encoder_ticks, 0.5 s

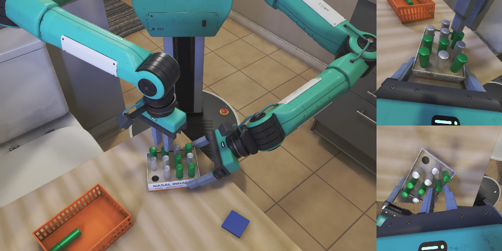R joints 106 19 -108 87 -74 79 102, 621 -41 92, 0 -1 -100, -61 -79 1, 22. L joints 74 39 -87 92 -58 36 -55, 641 24 24, 11 -85 -51, -99 -13 0, 97. Torso joints 492. Camera 1116 22 696, -68 0 -74, 0 100 0
3252,2261,820,3040,1201,2943,3212,22,2887,2490,1054,3095,1390,2454,1420,97,492

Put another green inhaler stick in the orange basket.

3239,2259,817,3038,1195,2933,3214,22,2888,2489,1052,3094,1388,2453,1422,92,492
